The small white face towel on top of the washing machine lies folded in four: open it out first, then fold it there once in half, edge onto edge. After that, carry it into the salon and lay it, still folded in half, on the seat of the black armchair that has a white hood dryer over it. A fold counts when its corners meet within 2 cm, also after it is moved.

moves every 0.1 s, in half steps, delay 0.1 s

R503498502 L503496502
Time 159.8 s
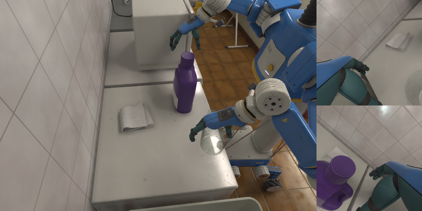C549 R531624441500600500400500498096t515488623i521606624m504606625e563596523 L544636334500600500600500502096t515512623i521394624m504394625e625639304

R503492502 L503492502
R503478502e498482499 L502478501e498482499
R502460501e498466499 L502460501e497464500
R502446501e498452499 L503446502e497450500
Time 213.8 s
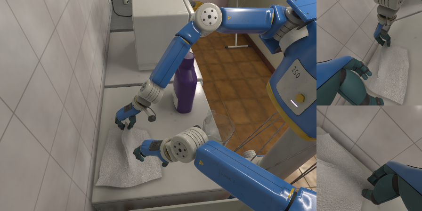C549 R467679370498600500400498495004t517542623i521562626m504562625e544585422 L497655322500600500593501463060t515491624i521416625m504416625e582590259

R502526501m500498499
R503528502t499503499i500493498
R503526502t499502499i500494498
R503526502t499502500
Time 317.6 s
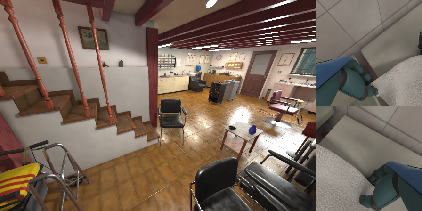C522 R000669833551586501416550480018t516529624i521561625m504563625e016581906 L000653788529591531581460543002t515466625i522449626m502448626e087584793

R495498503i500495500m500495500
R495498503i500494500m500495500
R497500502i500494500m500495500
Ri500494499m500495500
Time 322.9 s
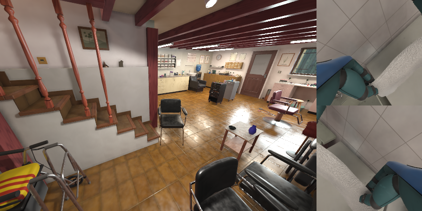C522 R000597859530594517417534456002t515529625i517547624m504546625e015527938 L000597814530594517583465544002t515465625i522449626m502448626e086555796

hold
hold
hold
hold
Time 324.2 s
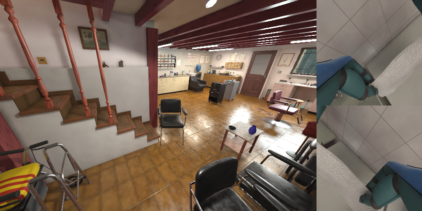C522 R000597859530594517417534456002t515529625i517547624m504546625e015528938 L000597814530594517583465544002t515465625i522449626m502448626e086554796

L502496503e506452513
Le507440519
L504496502e505440523
Le502442527
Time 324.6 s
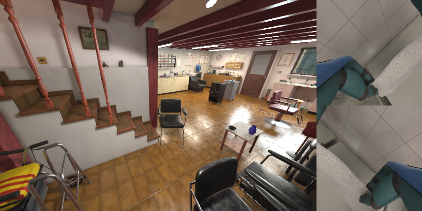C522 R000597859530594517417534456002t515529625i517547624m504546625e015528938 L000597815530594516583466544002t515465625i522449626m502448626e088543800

Le499446529
Le498448534
Le494452536
Le494454539
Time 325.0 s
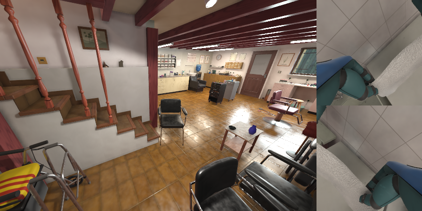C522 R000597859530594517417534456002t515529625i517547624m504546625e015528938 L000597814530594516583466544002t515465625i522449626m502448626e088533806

Le491454543
Le491458546
Le487462548
Le485466549
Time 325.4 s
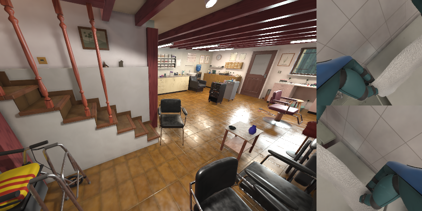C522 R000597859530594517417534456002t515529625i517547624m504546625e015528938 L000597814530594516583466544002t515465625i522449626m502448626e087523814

Le484468550
Le485476544
hold
hold
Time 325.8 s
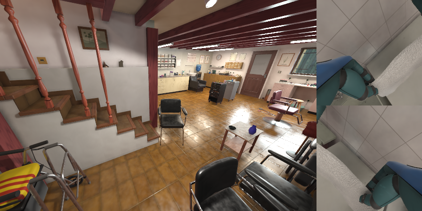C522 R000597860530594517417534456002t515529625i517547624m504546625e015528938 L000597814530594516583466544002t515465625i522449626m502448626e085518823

hold
hold
hold
hold
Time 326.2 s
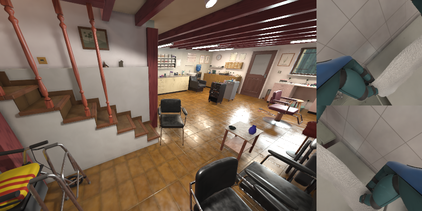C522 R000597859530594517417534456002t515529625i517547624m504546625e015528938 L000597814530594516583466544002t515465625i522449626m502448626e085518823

hold
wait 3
B497500500
B488500500
B475500500
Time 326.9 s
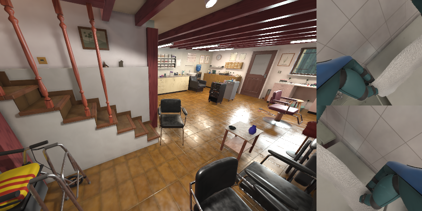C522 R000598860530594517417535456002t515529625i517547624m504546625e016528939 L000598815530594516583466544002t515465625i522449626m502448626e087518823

B463500500
B452501500
B444501500
B437501500
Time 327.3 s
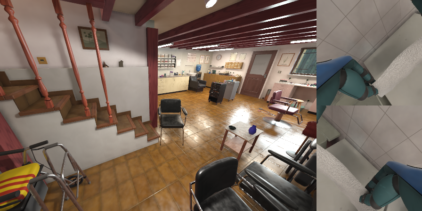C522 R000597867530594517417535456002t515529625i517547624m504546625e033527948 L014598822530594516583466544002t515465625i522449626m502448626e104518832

B433500500
B431500500
B433501500
B436501501
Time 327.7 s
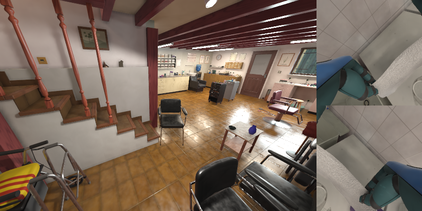C522 R015597880530594517417534456002t515529625i517547624m504546625e057528961 L039597835530594516583466544002t515465625i522449626m502448626e128518845

B442501501
B450500500
B461500500
B472500500
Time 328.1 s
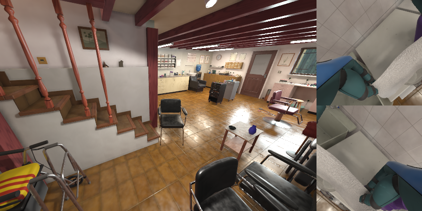C522 R036596891530594516417534456002t515529625i517547624m504546625e076528970 L060597846530594516583466544002t515465625i522449626m502448626e147518855

B485500500
B493500500
B491497500
B482494500
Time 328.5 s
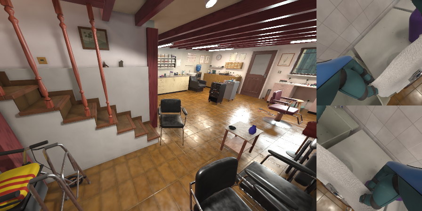C522 R040597894530594517417534456002t515529625i517547624m504546625e081528973 L065597849530594516583466544002t515465625i522449626m502448626e151518857

B470490500
B461487500
B452484500
B445482500
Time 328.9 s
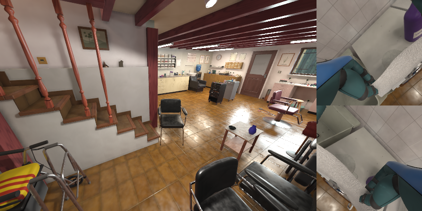C522 R052597905530594517417535456002t515529625i517547624m504546625e092527985 L076597860530594516583466544002t515465625i522449626m502448626e162518869

B439480500
B435478500
B433478500
B433478500
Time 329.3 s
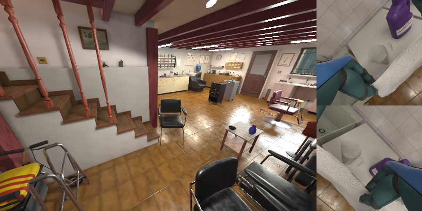C522 R068597923530594517417535456002t515529625i517547624m504546625e110528999 L092598878530594516583466544002t515465625i522449626m502448626e181518889

B433478500
B436479500
B440480500
B446482500
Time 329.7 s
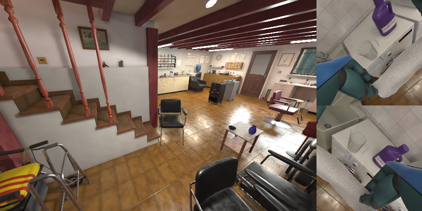C522 R088597944530594516417534456002t515529625i517547624m504546625e130528999 L112597899530594516583466544002t515465625i522449626m502448626e200518909

L498500497 B453484500
B461487500
B471491500
B482494500
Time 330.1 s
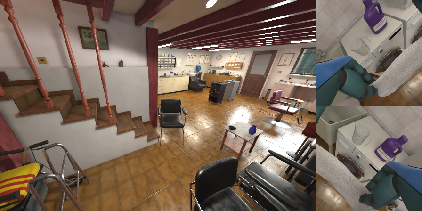C522 R101597959530594516417534456002t515529625i517547624m504546625e142528999 L126597914530594516583466544002t515465625i522449626m502448626e212518922

B491497500
B496499500
B495501500
B490500500
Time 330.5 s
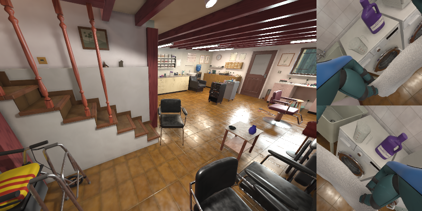C522 R104597961530594517417534456002t515529625i517547624m504546625e144528999 L128597916530594516583466544002t515465625i522449626m502448626e215518924

B484500500
B478500500
B473500500
B469500501
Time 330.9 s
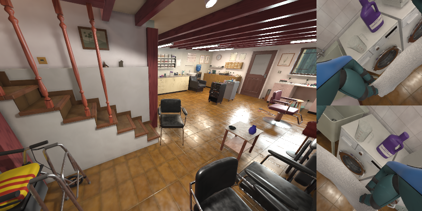C522 R110597964530594517417535456002t515529625i517547624m504546625e152527999 L135597919530594516583466544002t515465625i522449626m502448626e222518928

B465500501
B460500500
B455500500
B451500501
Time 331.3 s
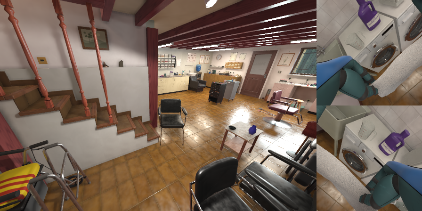C522 R123598971530594517417535456002t515529625i517547624m504546625e166528999 L148598925530594516583466544002t515465625i522449626m502448626e237518935

B448500501
B443500501
B441500501
B438500501
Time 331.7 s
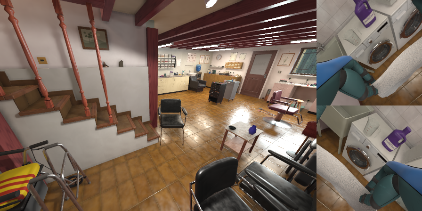C522 R144597981530594517417534455002t515529625i517547624m504546625e186528999 L168597936530594516583466544002t515465625i522449626m502448626e257518946

B434500500
B431500500
B429500501
B427500501
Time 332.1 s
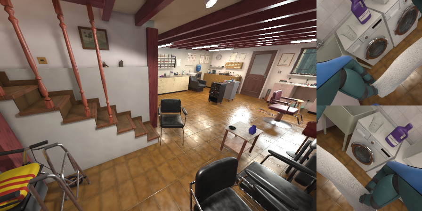C522 R168597994530594517417535455002t515529625i517547624m504546625e211528999 L192597949530594516583466544002t515465625i522449626m502448626e282518959

B425500501
B424500501
B422500501
B422500501
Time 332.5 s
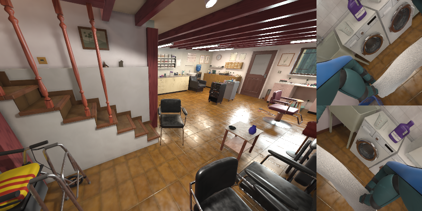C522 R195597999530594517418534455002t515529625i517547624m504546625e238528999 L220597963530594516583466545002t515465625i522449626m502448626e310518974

B420500501
B421500501
B420500501
B421499501
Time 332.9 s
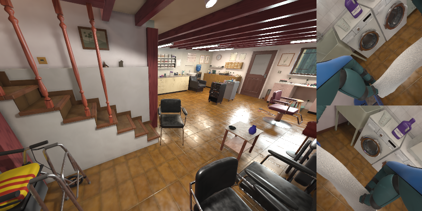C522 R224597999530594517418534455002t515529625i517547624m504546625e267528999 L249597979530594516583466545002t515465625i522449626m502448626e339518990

B423499501
B423500501
B424501501
B426500501
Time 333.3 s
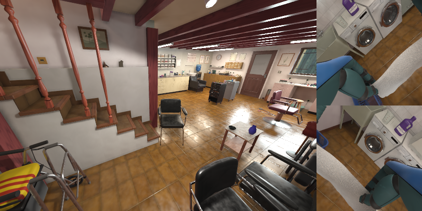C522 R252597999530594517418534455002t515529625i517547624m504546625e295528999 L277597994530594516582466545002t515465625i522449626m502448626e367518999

B429500501
B430500501
B433500501
B437500500
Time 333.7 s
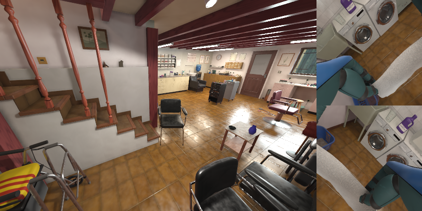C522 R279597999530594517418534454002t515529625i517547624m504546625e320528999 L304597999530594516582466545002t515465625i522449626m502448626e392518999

B439500500
B443500501
B447500501
B450500501
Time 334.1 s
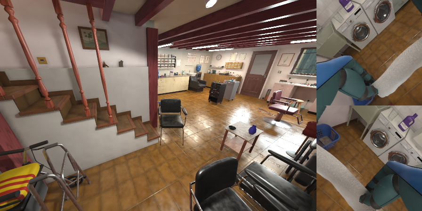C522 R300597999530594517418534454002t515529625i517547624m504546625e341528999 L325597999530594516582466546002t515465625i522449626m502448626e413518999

B454500500
B459500500
B463500500
B468500501
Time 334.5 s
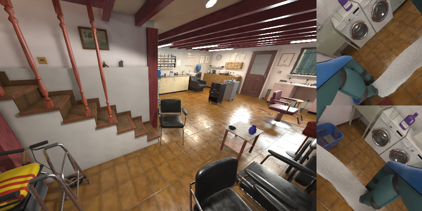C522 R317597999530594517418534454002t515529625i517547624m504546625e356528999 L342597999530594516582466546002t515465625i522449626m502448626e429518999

B472500501
B477500500
B482500500
B487500500
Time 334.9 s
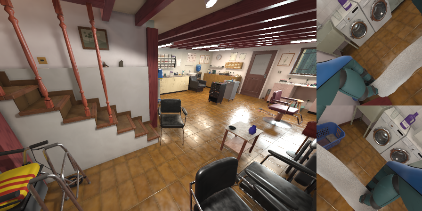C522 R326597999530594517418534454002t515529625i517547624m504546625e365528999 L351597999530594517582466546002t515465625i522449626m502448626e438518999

B492500500
B496500501
B498504504
B495510508
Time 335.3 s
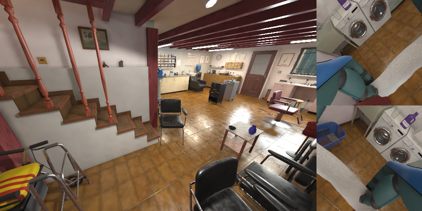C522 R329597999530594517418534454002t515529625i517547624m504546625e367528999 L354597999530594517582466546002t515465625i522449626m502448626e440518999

B490517514
B486523521
B482530527
B478536532
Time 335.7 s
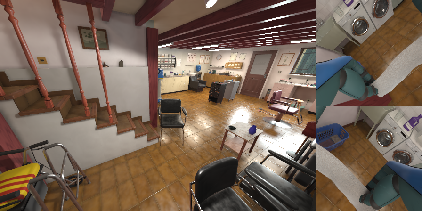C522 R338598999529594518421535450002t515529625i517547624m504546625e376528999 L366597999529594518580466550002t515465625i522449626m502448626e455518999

B473541537
B470545541
B467550545
Lt505463483 B465554550
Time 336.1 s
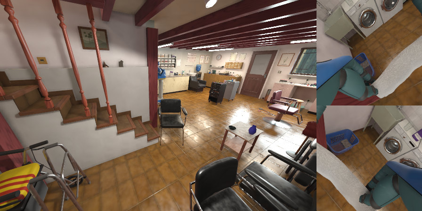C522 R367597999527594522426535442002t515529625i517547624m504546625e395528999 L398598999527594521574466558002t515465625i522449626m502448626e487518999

B462557553
B460560555
B459562557
R508494502498500501500 B459562557
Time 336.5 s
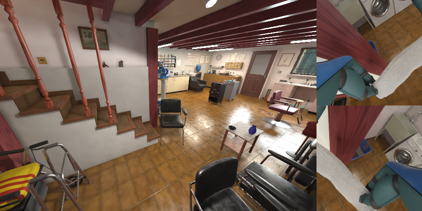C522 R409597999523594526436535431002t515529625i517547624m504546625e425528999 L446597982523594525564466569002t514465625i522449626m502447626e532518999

B458563558
B458563557
B459561557
B460560555
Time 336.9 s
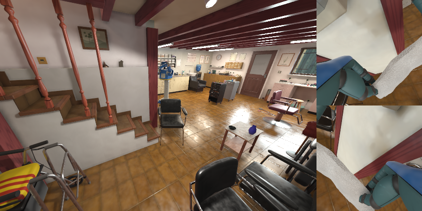C522 R459597994518594529448534422002t515529625i517547624m504546625e461527999 L502597966519594529552466578002t514465625i522449626m502447626e580518999

B462557553
B465554549
B467550547
B470547543
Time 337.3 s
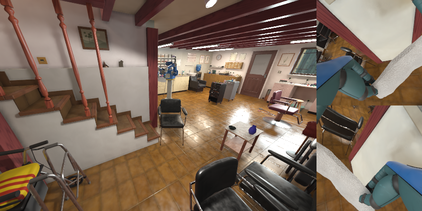C522 R508597981514594531461534415002t515529625i517547624m504546625e494527999 L554597960514594531540466585002t514465625i522449626m502447626e622518999

B473542538
B477536532
B481530527
B485524522
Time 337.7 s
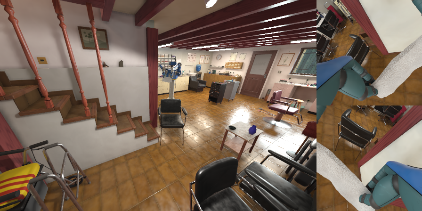C522 R543597977510594532470534411002t516529625i517547624m504546625e518527999 L591597960510594532531466589002t514465625i522449626m502447626e649518999

B489517516
B493511510
hold
B503503502
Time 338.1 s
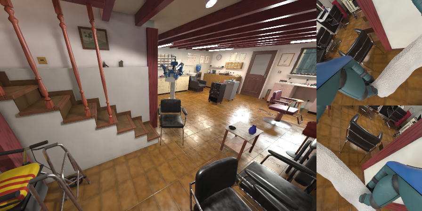C522 R556597976509594533473534410002t516529625i517547624m504546625e526528999 L605597962509594533527466590002t514465625i522449626m502447626e658518999

B508505503
B513509505
B518513506
L511500495501498502500 B523518508
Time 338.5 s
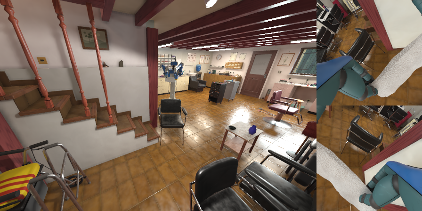C522 R556597972510594532475534409002t516529625i517547624m504546625e529528999 L606597958510594532526466591002t514465625i522449626m502447626e661518999

B527522510
B532525512
B536528514
B540531516
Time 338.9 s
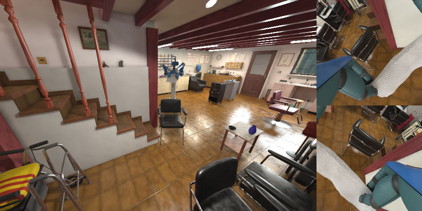C522 R568597956508594533477534409002t516529625i517547624m504546625e538528999 L618597943508594533522466591002t514465625i522449626m502447626e671518999

B544534517
B548536519
B550539520
B553541521
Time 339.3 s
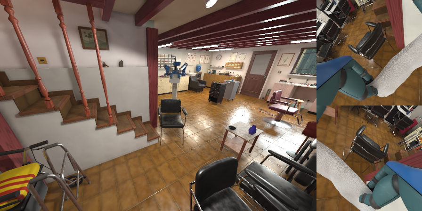C522 R585597932507594533482534408002t516529625i517547624m504546625e552528999 L635597922506594534518466592002t513465625i522449626m502447626e686518991

B555544521
B558545523
B559547523
B560547524
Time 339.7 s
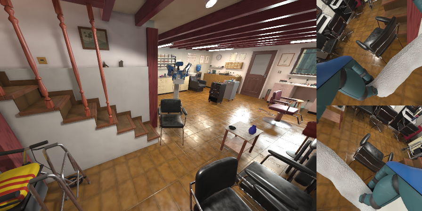C522 R609597903504594534488534407002t516529625i517547624m504546625e571527977 L660597897504594534512466593002t513465625i522449626m502447626e706518968

B560548524
B561548524
B561548524
B560547524
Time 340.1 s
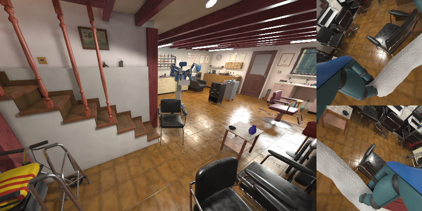C522 R637597874502594534494534406002t516529625i517547624m504546625e593527945 L688597871502594534505466594002t513465625i522449626m502447626e729518945

B559547523
B557545522
B556544522
B554542521
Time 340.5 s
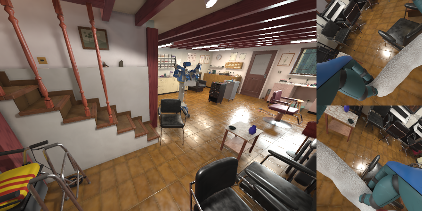C522 R665597847500594534501534406002t516529625i517547624m504546625e617527916 L717597847499594534499466594002t513465625i522449626m502447626e752518925

B551540520
L499496506 B548538519
B545535518
B541532516
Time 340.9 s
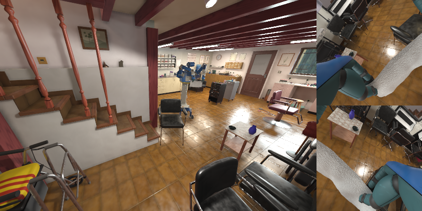C522 R692597826498594534506534406002t516529625i517547624m504546625e638527893 L743598829497594534494466594002t513465625i522449626m502447626e773518909

B537528515
B532525513
B528522511
B523518509
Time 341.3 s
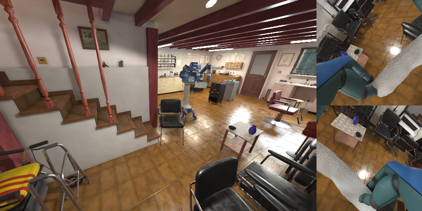C522 R711597811496594534510534407002t516529625i517547624m504546625e653527877 L762598817496594534490466593002t513465625i522449626m502447626e788518899

B519514508
B514510506
B509507503
B504503501
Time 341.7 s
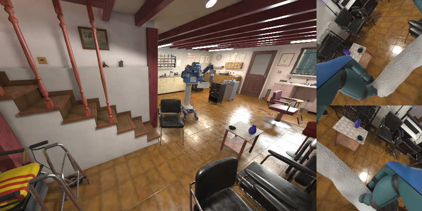C522 R721597805495594534512534407002t516529625i517547624m504546625e660527870 L771598811495594534488466593002t513465625i522449626m502447626e794518895

B505501499
B511501498
B520503496
B529504495
